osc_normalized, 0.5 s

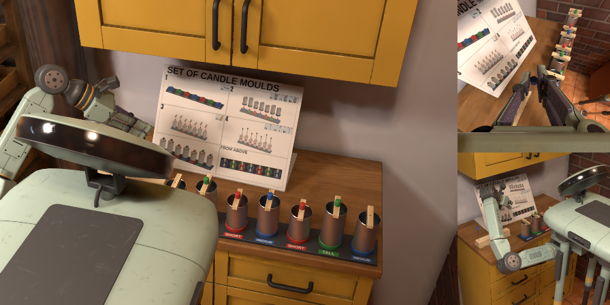R 572 104 248, 30 -73 -61, -93 -38 -1, 13. Camera -478 -339 1017, 78 16 -60, 22 -97 3

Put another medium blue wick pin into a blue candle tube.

[-0.225, -0.474, 0.087, -0.018, 0.009, -0.149, 0.89]
